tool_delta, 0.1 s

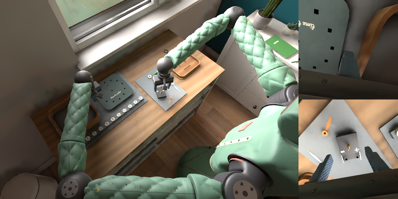R 89 891 569, 0 100 0, -97 0 -26, 74. L -318 908 495, 0 100 0, -74 0 -67, 0. Base. Camera 968, 1 88 48, 100 -1 0

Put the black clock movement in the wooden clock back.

R501501518500500501500 L500500500500500500501 B500500500
